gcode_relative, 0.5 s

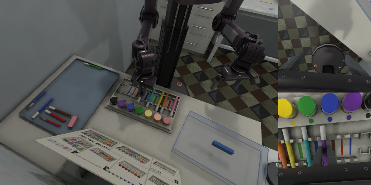R 376 -302 37, 8 -5 -100, -52 -85 0, 11. L 433 95 98, 0 0 -100, 0 -100 0, 110. Base. Camera 813 -396 670, -57 10 -82, 14 99 2

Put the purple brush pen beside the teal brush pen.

T1 G91 G1 X0.8 Y-0.5 Z-8.6 A2.4 B4.3 C0.2 S0.0
